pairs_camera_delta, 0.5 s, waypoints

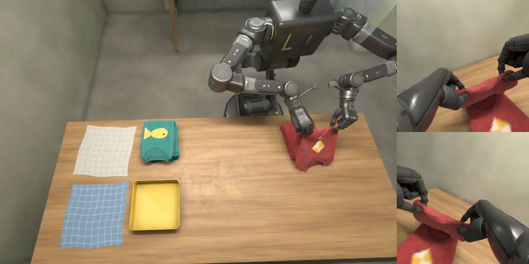R 499 1 978, 40 63 66, 14 67 -73, 0, tips 17 38 123, 17 56 124, 7 45 63, -10 43 56, -22 42 51. L 621 -16 986, -28 73 62, -15 -67 72, 0, tips 13 -39 123, 16 -57 125, 6 -45 62, -10 -43 56, -22 -42 51. Base. Camera 1074, -1 -42 -91

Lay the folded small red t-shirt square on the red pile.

R: position x=-12 y=-40 z=+109 rotation rx=-11.1 ry=+1.8 rz=-0.5 thumb thumb_x=-1 thumb_y=+9 thumb_z=-4 index index_x=+1 index_y=-9 index_z=-3 middle middle_x=+0 middle_y=+0 middle_z=+1 ring ring_x=+0 ring_y=+0 ring_z=+0 little little_x=+0 little_y=+0 little_z=+0 | L: position x=-12 y=-39 z=+109 rotation rx=-11.2 ry=+1.9 rz=-0.9 thumb thumb_x=+3 thumb_y=-10 thumb_z=-4 index index_x=+2 index_y=+13 index_z=-5 middle middle_x=+0 middle_y=+0 middle_z=+0 ring ring_x=+0 ring_y=-1 ring_z=-1 little little_x=+1 little_y=+0 little_z=+0
